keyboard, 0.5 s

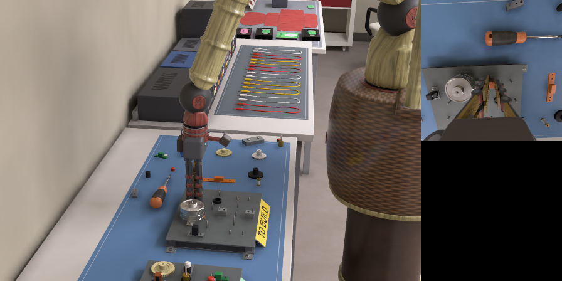R -41 793 1435, -1 100 0, 15 0 99, 13. Base. Camera 847, 0 41 91, 100 0 0

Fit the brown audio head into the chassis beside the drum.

> f1 z15
